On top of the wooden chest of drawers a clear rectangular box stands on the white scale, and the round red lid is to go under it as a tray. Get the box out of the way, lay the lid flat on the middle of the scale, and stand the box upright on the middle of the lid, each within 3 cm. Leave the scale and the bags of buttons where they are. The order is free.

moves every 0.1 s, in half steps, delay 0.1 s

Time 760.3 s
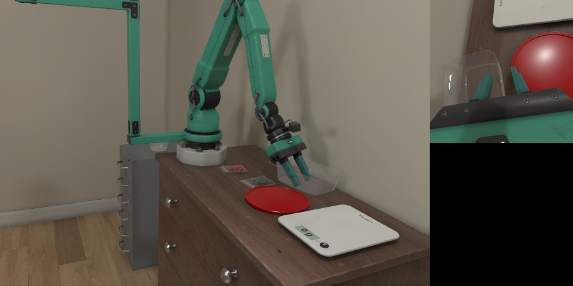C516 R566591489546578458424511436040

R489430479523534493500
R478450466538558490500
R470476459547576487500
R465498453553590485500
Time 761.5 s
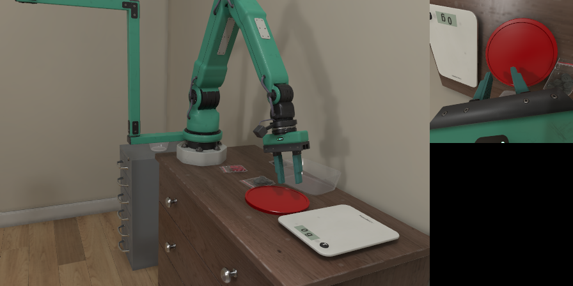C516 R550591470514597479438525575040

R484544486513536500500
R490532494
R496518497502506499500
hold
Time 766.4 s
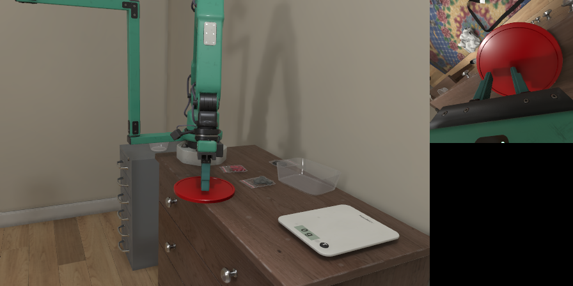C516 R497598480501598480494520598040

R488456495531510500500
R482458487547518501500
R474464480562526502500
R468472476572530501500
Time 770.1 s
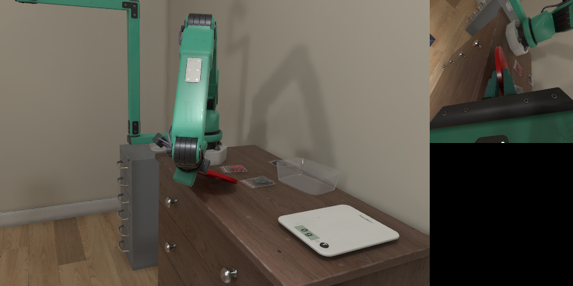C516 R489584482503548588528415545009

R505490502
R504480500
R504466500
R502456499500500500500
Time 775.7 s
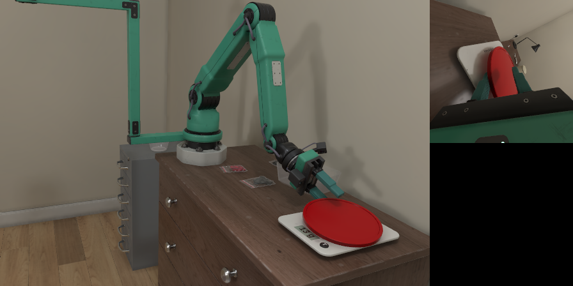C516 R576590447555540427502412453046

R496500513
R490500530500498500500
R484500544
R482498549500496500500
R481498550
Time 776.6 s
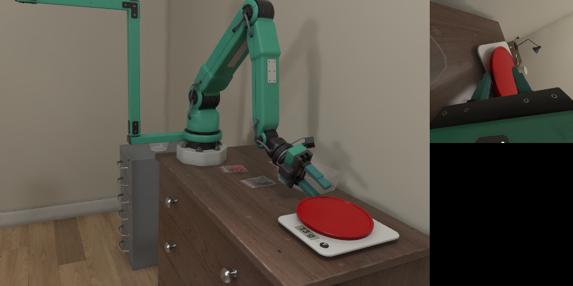C516 R571587460557542429504413452046

R496432545546516484500
R496442563563528470500
R497458573574540460500
R497474578579548458500
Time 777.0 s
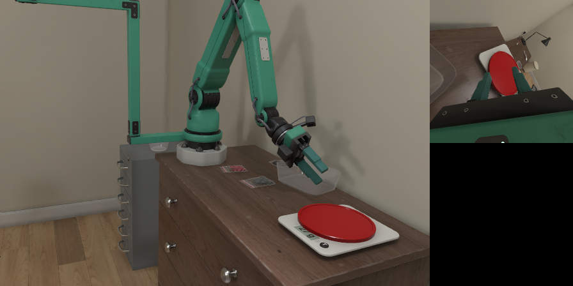C516 R570578467555553436490428431046

R495482579581554457500
R495488579580558459500
R493496580578562463500
R490510577573562467500
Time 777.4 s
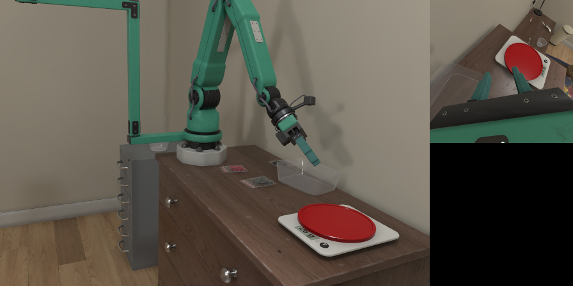C516 R569575480552568448453471416046

R489524571564560472500
R489534553546544481500
R492538533526526489500
R496530515512512496500
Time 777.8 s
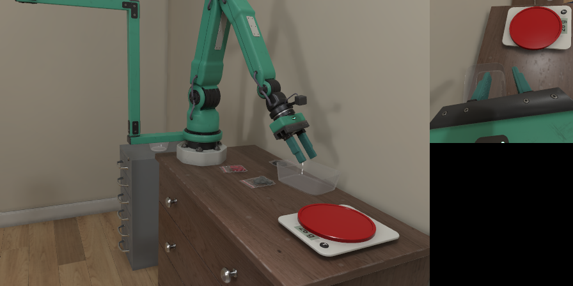C516 R567579490548577457427507431046

hold
hold
hold
hold
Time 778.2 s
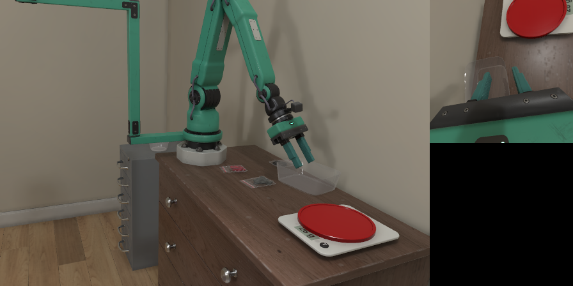C516 R566582491547578458425510434046

R501516497
R501534497
R502554495
R502564495
R502560495
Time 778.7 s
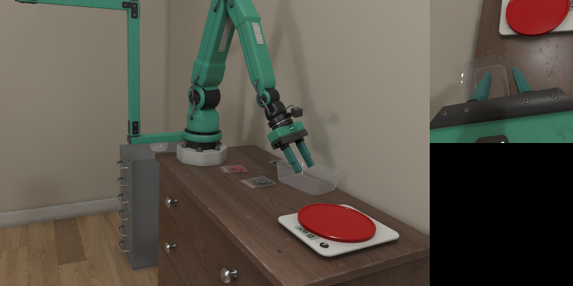C516 R567587491547578458425510434046

R503548496
R501530497
hold
hold
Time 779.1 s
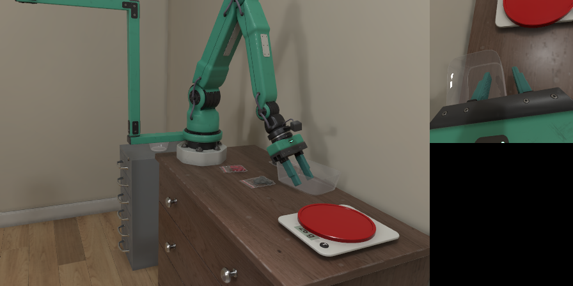C516 R567595490547578458425509434046

R500502500500500500460
R500500500500500500460
R500500500500500500460
R500500500500500500469
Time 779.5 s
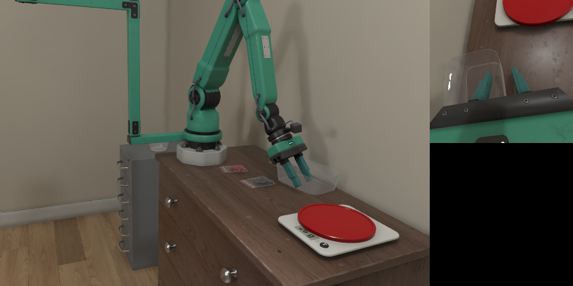C516 R567595490547578458425509434021

hold
R500500500500500500500
R497498499
R497478499
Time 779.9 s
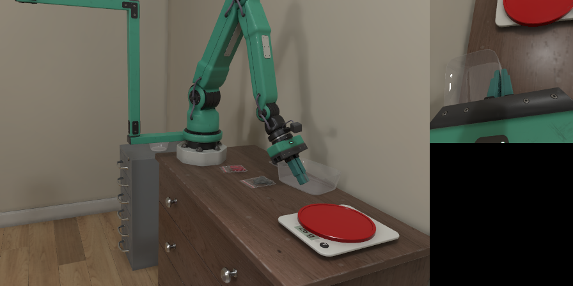C516 R567595490547578458425510434003

R496454497
R499434498
R500430500
R500448500
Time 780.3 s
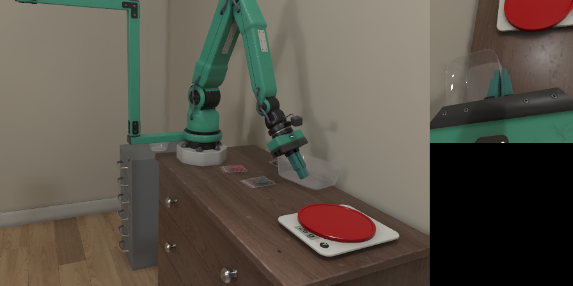C516 R567588490547578458425510434003

R500470500
hold
hold
hold
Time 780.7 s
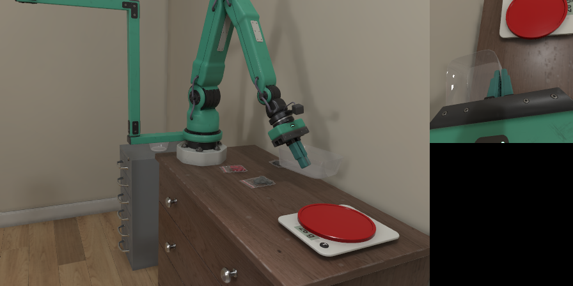C516 R567582490547578458425510434003

hold
R505500475500504500500
R510500448500510500500
R513500411500516500500
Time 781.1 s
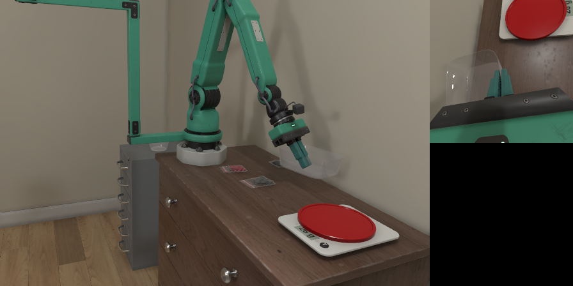C516 R568582485546578457423510437003

R513500384500520500500
R509500363500522500500
R503500355500522500500
R494500351500522500500
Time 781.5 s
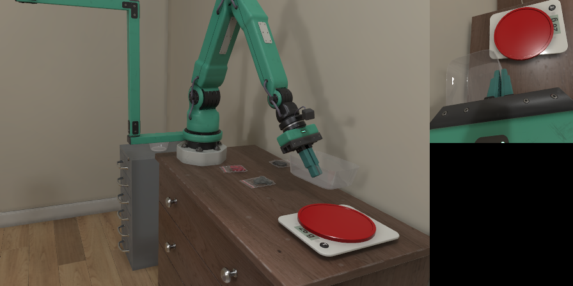C516 R570582466541578453417510445003

R485500351500522500500
R479500352499522498500
R472502355499522498500
R468508366497520499500
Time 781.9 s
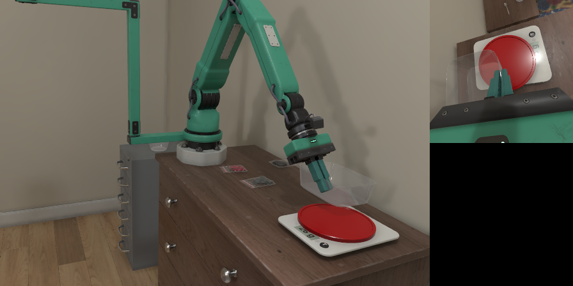C516 R568583442534578448411510456003

R467518382500518500500
R475528414500512500500
R482534446
R489528474
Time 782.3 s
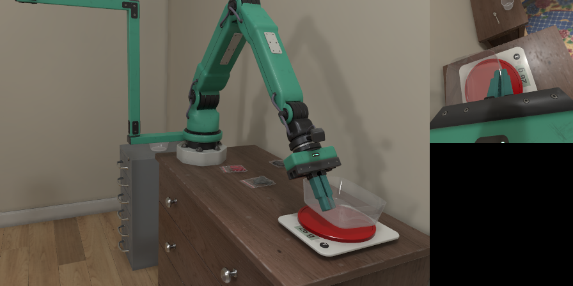C516 R564587426530578445407510464003

R495516489500502500537
R496506497500500500500
hold
hold
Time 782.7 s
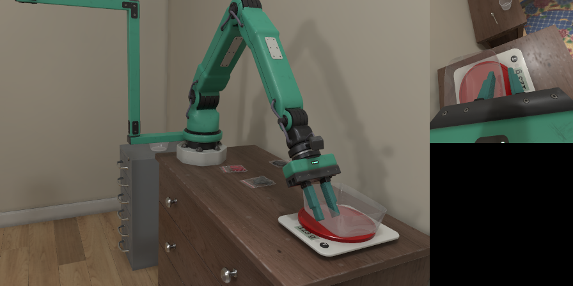C516 R563588425530578445407510464040

hold
hold
R500500500
hold
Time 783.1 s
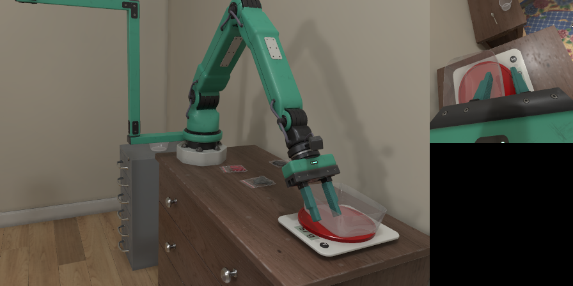C516 R563588425530578445407510464040

hold
R498482505
R495462512
R488434522
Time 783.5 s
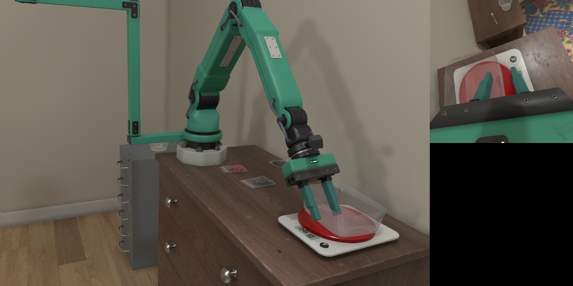C516 R563585426530578444407510464040

R483414533500500500540
R475406548503500501500
R468406561
R464414570504500503500
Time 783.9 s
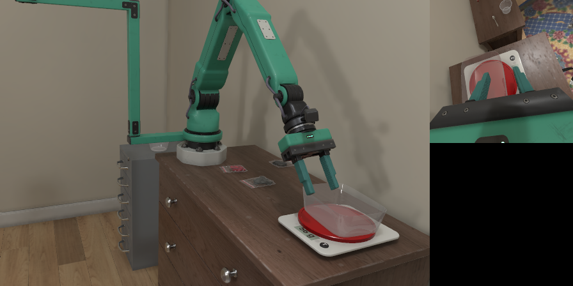C516 R559571432529578445407510464072

R464426570504500503500
R469444558504500503500
R477460543
R486476525503500501500
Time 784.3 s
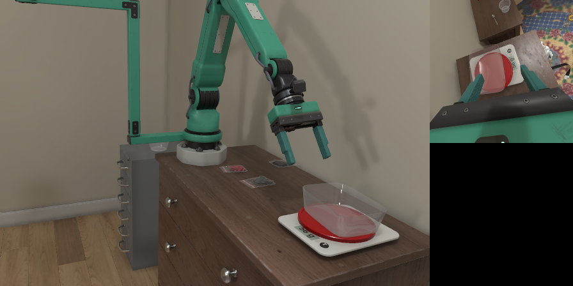C516 R554561442529579446407509464080

hold
hold
hold
hold
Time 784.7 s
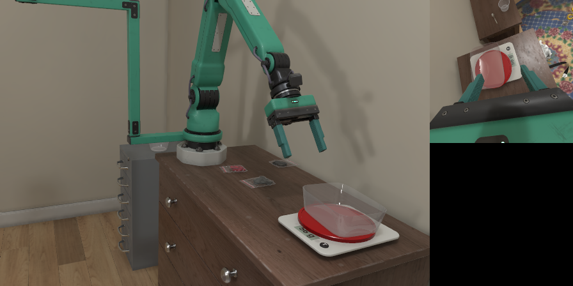C516 R553559444528580447407509464080

hold
hold
hold
hold
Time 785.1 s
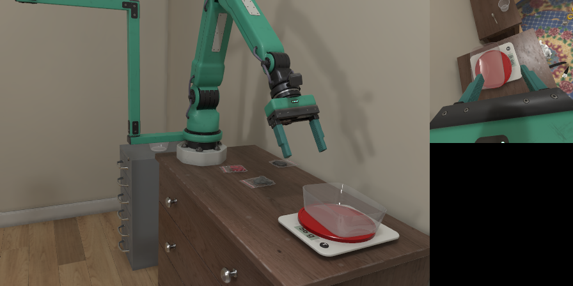C516 R553559444528580447407509464080

hold
hold
hold
hold
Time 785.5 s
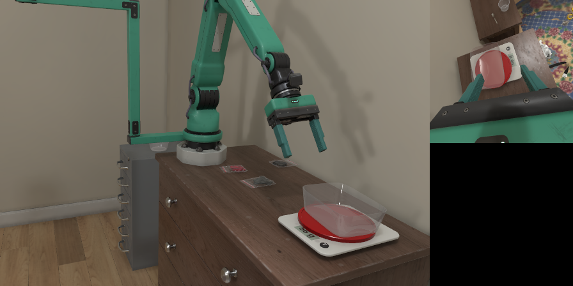C516 R553559444528580447407509464080

done
